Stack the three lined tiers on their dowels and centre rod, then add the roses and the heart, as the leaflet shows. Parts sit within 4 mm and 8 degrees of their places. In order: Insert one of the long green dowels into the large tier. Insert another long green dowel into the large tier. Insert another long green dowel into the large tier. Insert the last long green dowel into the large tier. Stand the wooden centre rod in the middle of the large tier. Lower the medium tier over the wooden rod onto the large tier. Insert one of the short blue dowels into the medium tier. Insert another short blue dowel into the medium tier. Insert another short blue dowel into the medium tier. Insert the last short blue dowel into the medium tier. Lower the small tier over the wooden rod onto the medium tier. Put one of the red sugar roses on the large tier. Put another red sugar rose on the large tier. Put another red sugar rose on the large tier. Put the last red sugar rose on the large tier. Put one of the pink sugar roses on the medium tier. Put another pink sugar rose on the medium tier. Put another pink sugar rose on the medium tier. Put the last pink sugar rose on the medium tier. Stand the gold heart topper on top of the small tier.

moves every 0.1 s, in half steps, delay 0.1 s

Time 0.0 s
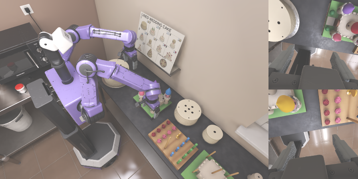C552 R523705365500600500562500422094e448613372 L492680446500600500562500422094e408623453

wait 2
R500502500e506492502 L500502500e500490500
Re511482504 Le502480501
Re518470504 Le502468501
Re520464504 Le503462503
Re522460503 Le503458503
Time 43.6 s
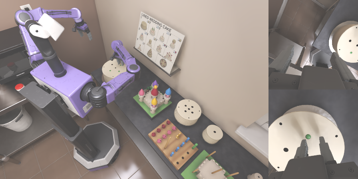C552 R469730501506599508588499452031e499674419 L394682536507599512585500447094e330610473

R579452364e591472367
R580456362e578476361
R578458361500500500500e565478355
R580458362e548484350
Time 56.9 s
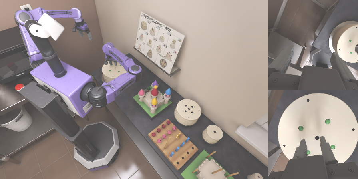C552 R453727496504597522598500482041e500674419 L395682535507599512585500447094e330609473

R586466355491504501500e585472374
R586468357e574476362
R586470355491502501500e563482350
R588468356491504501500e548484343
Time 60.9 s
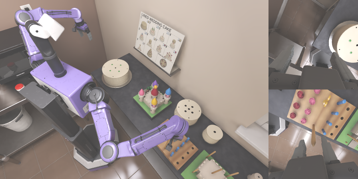C552 R550712324502600508597500474040e472684299 L395682535507599512585500447094e330610473

R498538499
R498522499
hold
hold
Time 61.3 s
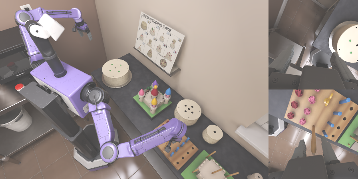C552 R550719324502600508597500474040e471689300 L395682535507599512585500447094e330610473

R500500500500500500480
hold
hold
hold
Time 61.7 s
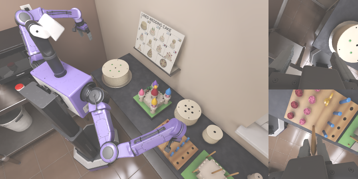C552 R550719324502600508597500474020e471689300 L395682535507599512585500447094e330610473

R500500500500500500480
hold
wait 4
R500480500
R499458502
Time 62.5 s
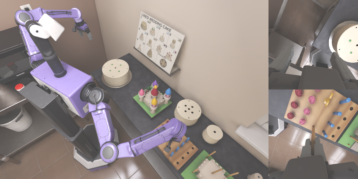C552 R550719324502600508597500474011e471689300 L395682535507599512585500447094e330610473

R495422509
R486398525e510434489
R468394555e500424485
R451406587e495428488
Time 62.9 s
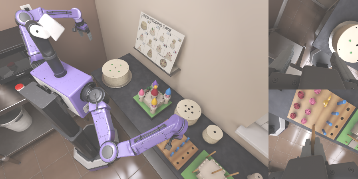C552 R549708325502600508597500474011e472682299 L395682535507599512585500447094e330610473

R435434618e496436492
R425456636e499452496
R418478644e508464501
R416492645e519468506
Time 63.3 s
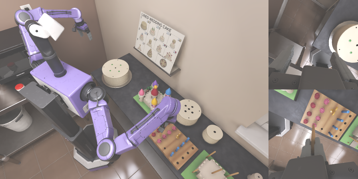C552 R539695342503600507597499474011e471670297 L395682535507599512585500447094e330609473

R417498648e536474512
R417502648
R417502648
R417502648
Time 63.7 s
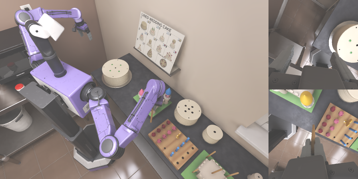C552 R525694367503600507597499474011e477665299 L395682535507599512585500447094e330609473

R417500648502498501500
R417496648
R417492648
R418488650
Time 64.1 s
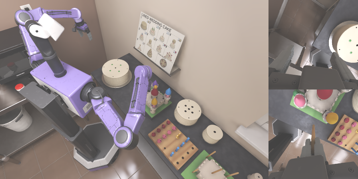C552 R511694392503600507597499475011e493660309 L395682535507599512585500447094e330609473

R418486650
R420482651e614536701 Le502500501
R420480651502500501500
R420476651
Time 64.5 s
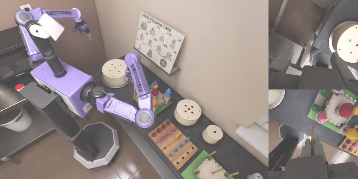C552 R497692417502600507597500475011e516665336 L395682535507599512585500447094e330609473

R420476651
R422476651e502484690
R424478652e479480684
R424480650e461480672
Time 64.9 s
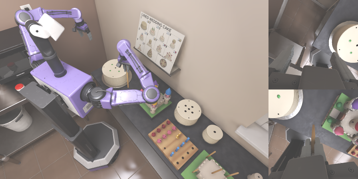C552 R484688442502600506597500475011e522663371 L395682535507599512585500447094e330609473

R424480650e446482661
R424480650503498499500e430480654
R424482652e416482645
R426486651e405486633
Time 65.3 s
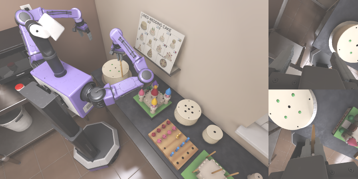C552 R471684467502600506597500475011e514660400 L395682535507599512585500447094e330609473

R431490644e396494622
R437494631
R454502599
R472508562
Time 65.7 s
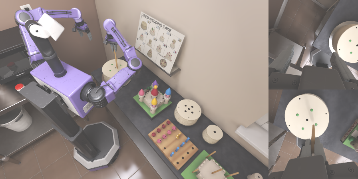C552 R458682492502600506597499476011e497658421 L395682535507599512585500447094e330609473

R488510530
hold
hold
R500500500500500500500
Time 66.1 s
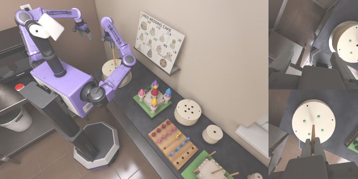C552 R454684500502600507597499476011e490658427 L395682535507599512585500447094e330609473

hold
hold
R500508494
R500518487
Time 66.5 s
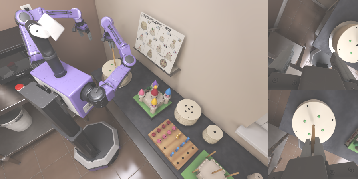C552 R454684500502600507597499476011e490658427 L395682535507599512585500447094e330609473

R499526485e516526490
R500528487
R498528493
R499532497
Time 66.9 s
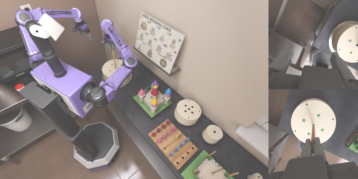C552 R454687498502600507597500476011e492662426 L395682535507599512585500447094e330609473

R500546500
R500562500e508548496 Le498500499
R502578501e506558494
R502584501e504564493
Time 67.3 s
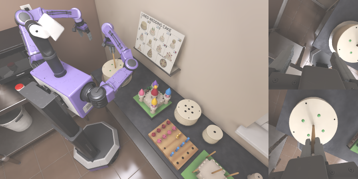C552 R454695498502600507597499476011e493666425 L395682535507599512585500447094e330609473

R500588500e503564490
R501586498e501562490
R499572497
R500554500
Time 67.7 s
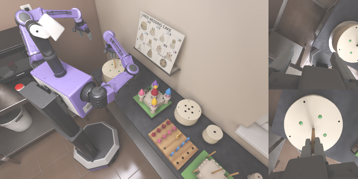C552 R454710498502600507597500476011e493677424 L395682535507599512585500447094e330610473

R500532500
hold
hold
hold
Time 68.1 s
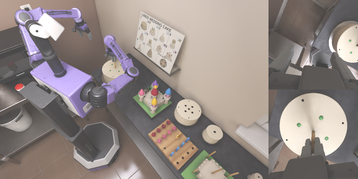C552 R454717498502600507597500476011e493682423 L395682535507599512585500447094e330609473

R500500500500500500517
hold
hold
hold
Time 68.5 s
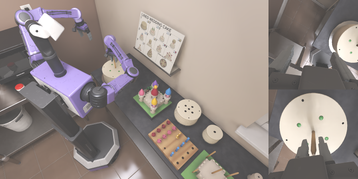C552 R454717498502600507597500476028e493682423 L395682535507599512585500447094e330609473

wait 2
R501488498
R501476498
R500452500e501474504
R500436500e500464506
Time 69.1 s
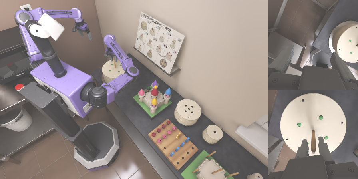C552 R454715498502600507597500476028e494681423 L395682535507599512585500447094e330609473

R497424497e500456506
R494424492500500500531
R486440479
R480460464500500500540
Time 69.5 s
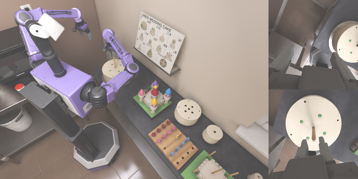C552 R454702497502600507597500476045e494674424 L395682535507599512585500447094e330609473

R468480450500500500531e519480485
R462494442e520494483
R466502449
R477506461
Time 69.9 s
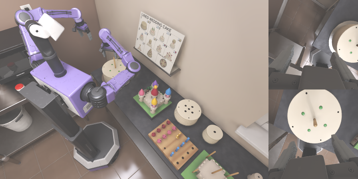C552 R448699489502600508597500476089e497669422 L395682535507599512585500447094e330609473

R488504479
hold
hold
hold
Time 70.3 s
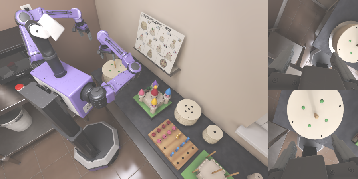C552 R446699485502600508597500476089e498669421 L395682535507599512585500447094e330610473

hold
B500500497
B500500492
B500500485
B500500478
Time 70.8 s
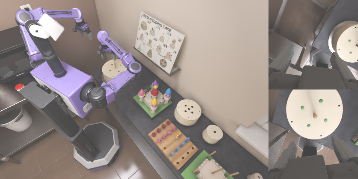C552 R447699484502600507597499475089e498669420 L396682535508599512584500446094e331610474

R503500499 L503500499 B500500472
B500500466
L503500499 B500500461
R503500499 B500500455
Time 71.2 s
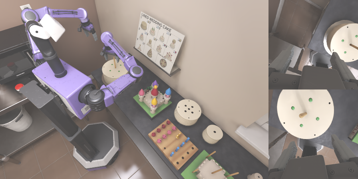C552 R455699479503600507594500467089e501669412 L409682534509599511580500439094e337610478

L503498499 B500500450
B500500444
B500500439
L503500499 B500500434
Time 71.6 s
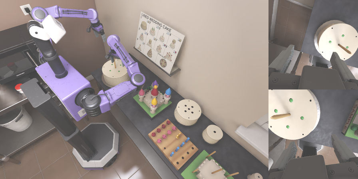C552 R469699468504600507589500454089e504669396 L431682529510599510570500429094e351610484

B500500431
B500500427
R501500498 B500500423
B500500419
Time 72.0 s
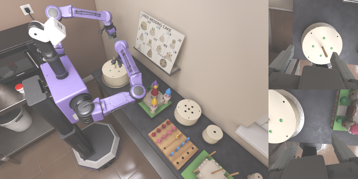C552 R484699451505600506578500437089e504669374 L459682518512599508555500416094e371610489

B500500416
B500500414
R499498497 B500500412
B500500410
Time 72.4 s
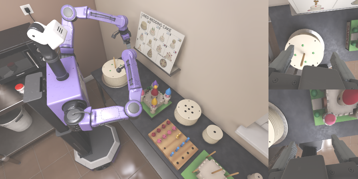C552 R497699426506600504561500421089e498669347 L488682498513599505533500406094e396610490

B500500408
B500500407
B500500407
B500500407
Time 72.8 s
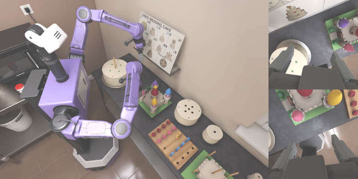C552 R503699397507600503538500408089e485669320 L514682468514599501508500400094e422610485

B500500408
B500500409
B500500410
B501500412
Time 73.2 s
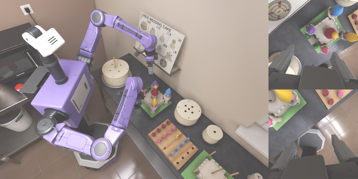C552 R503699367508600501513500401089e465669297 L531682433514599498482500402094e447610473

B501500414
R500500500 B500500417
B499500420
B500500423
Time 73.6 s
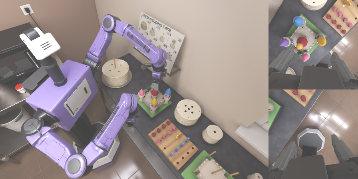C552 R496699340507600499489500401089e442669281 L539682398513599494459500409094e467610456

B500500427
B500500431
B500500436
R499500502 B500500441
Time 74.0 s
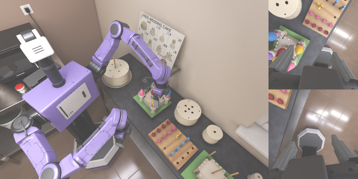C552 R484699319507600497470500405089e419669273 L538682367511599492442500419094e480610438

B500500446
B500500451
B500500456
R502500501 L501500503 B500500462
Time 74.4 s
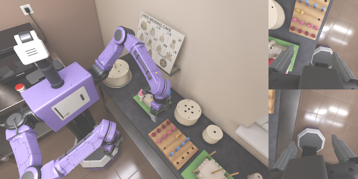C552 R473699306507600496456500410089e401669269 L534682345510599490430500428094e487610423

B500500468
B500500474
B500500481
R501498503 B500500487
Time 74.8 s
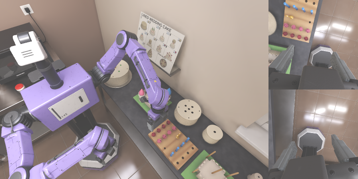C552 R466699299506600496448500415089e390669269 L530682333509599490424500435094e490610414

L501500503 B500500493
R501500503 L501500503 B504500498
B512500500
B525500501
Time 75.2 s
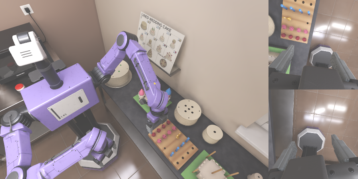C552 R465699297506600495447500416089e388669268 L529682330509599489423500436094e491610411

B537500501
B549500501
B558500501
B565500501
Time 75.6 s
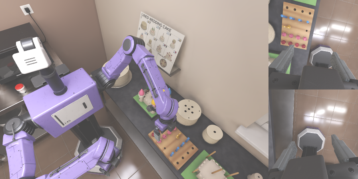C552 R476699285506600495447500415089e397669258 L540682318509599489423500436094e500610401

B568500501
B570500501
B569500501
B565500501
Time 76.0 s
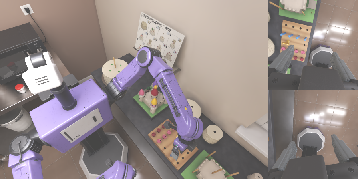C552 R494699264506600496447500415089e414669237 L558682297509599489423500436094e517610380

B559500501
B551500501
B541500501
B529500500
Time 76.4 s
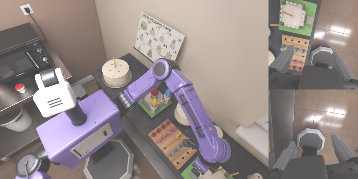C552 R509700246506600496447500415089e430669218 L573682279509599490424500436094e532610362

B516500500
B505500502
B500500508
B499500517
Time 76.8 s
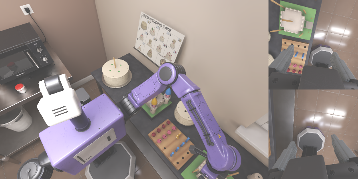C552 R513700242506600496447500415089e435669212 L577682275509599490424500435094e537610356

B500500527
R504502499 L504502501 B500500536
B500500544
B500500552
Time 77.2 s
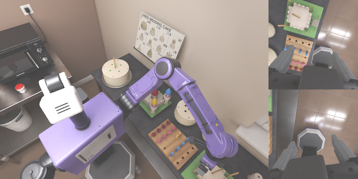C552 R519700248507600496454500411089e443669213 L580682287510599490429500429094e535610363

R499498504 B500500560
L499498504 B500500566
B500500572
R502500501 B500500577
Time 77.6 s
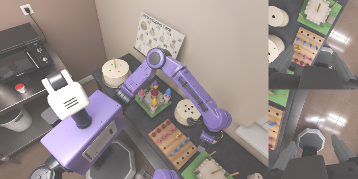C552 R532699264507600497470500405089e462669216 L585682313511599492442500418094e528610379

L499500502 B500500582
B500500585
B500500587
R499498502 B500500588
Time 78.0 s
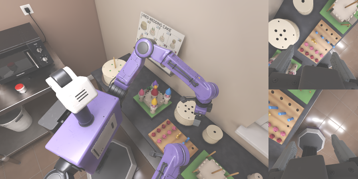C552 R544699289508600499493500400089e486669225 L584682348513599495463500407094e514610398

B500500589
B500500588
B500500586
B500500583
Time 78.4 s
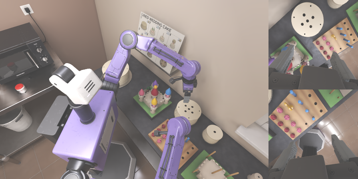C552 R550699317508600501518500402089e510668241 L575682384514599498486500401094e495610416

B500500580
B500500576
R499500497 B500500570
B500500563
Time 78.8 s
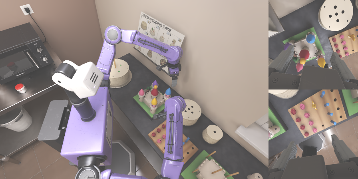C552 R550699343507600503539500408089e528668260 L559682414514599501509500400094e473610427

L501500498 B500500556
B500500548
B500500540
R501500498 B500500532
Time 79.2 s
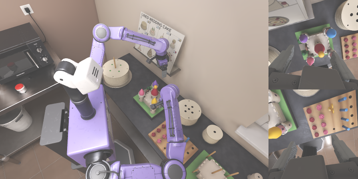C552 R546699360507600504553499415089e538668276 L544682432514599503524500403094e457610432

L501498496 B500500523
R501500496 B500500513
L503498497
L503500497
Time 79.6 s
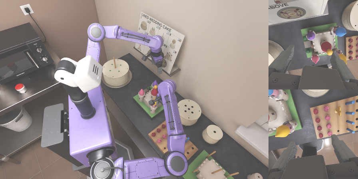C552 R544699366507600504557499418089e541668283 L538682438513599504529500404094e449610433

hold
hold
hold
R517506499501492498500 L511500493500510500500
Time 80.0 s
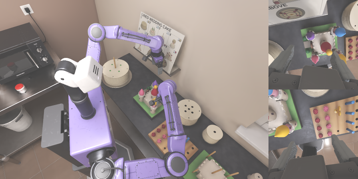C552 R545699366507600504557500418089e541668283 L539682437513599504529500404094e450610433

R541516496499482496500 L525502481502520501500
R578538493501462492500e496560499 L550512462503542503500
R607560492499444489500e491586503 L573526444505558504497
R631574492500430485500e483604507 L588546429507572504500
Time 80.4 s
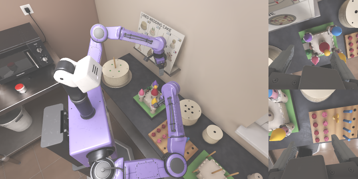C552 R552703365509599505568498427089e541672283 L544683434513599503515501401094e453610433

R642578491501424484500e480592510 L595558421507576504496
R643578491503424484500 L596564415506572502500
R642580491505426485500e487542506 L598564412506568502500
R637586492507432485500e491522508 L602564411504564499500
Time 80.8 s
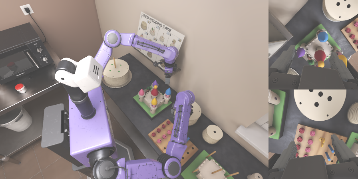C552 R576716364513599511592492462089e538688284 L560692420511599502472505404089e470617430

R626588494509440486500e498502508 L607566417507564498500
R596580495507456490500 L604574437507570498500
R559564498505474491500 L597582460508578496500
R525538500 L585592490508586496500
